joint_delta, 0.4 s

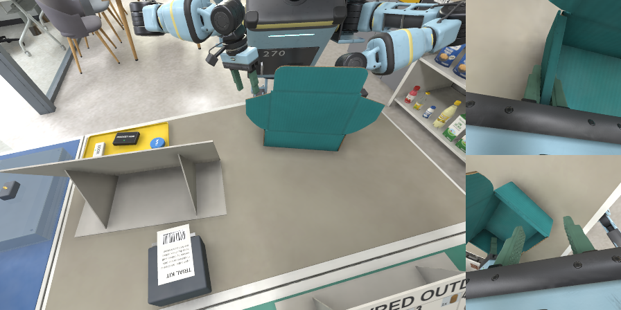R joints 149 49 -94 117 -69 82 -71, 455 -164 159, 12 23 -97, -63 -73 -25, 60. L joints 139 38 -109 121 -115 70 -96, 534 132 29, 51 -5 -86, -10 -99 0, 10. Torso joints 325. Base. Camera 1064 -154 587, -61 -8 -78, -5 100 -7

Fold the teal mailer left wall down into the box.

R519648510465598569592500 L499498499499494501505499 B500500500
